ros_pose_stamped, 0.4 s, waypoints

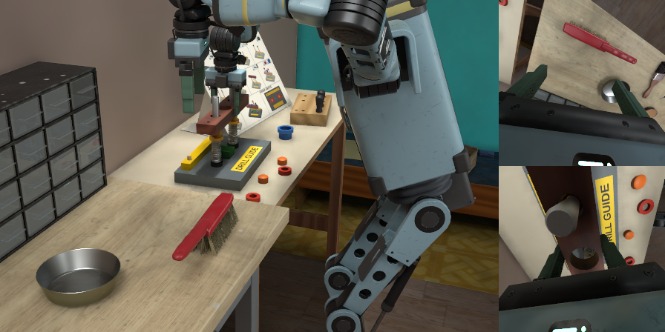R 429 -164 177, 0 1 -100, -98 20 0, 57. L 408 438 404, 0 0 -100, 0 100 0, 110. Base. Camera 181 1633 786, 9 -91 -40, -100 -10 0
right_pose: {position: {x: 0.4295, y: -0.1645, z: 0.1767}, orientation: {x: -0.631, y: 0.776, z: 0.001, w: 0.004}}
right_gripper: {position: 0.0572}
left_pose: {position: {x: 0.4084, y: 0.4378, z: 0.4043}, orientation: {x: 0.001, y: -1.000, z: 0.001, w: 0.000}}
left_gripper: {position: 0.1100}
base: {forward: 0.0000, left: 0.0000, turn_left: 0.000}

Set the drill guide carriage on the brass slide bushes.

right_pose: {position: {x: 0.4295, y: -0.1646, z: 0.1693}, orientation: {x: -0.631, y: 0.776, z: 0.002, w: 0.004}}
right_gripper: {position: 0.0472}
left_pose: {position: {x: 0.4083, y: 0.4378, z: 0.4043}, orientation: {x: 0.001, y: -1.000, z: 0.001, w: 0.000}}
base: {forward: -0.0001, left: -0.0001, turn_left: 0.000}
